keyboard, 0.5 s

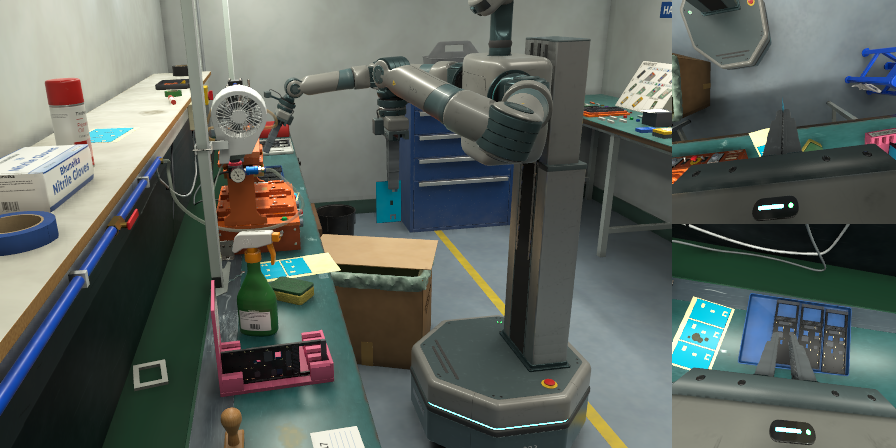R -288 499 2326, -46 88 -7, -13 1 99, 20. L 123 395 1400, 0 100 0, 13 0 -99, 0. Base. Camera 632, -1 33 94, 100 3 0

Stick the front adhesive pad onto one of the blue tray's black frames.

R> a57 f55 w5 j2 L> x1
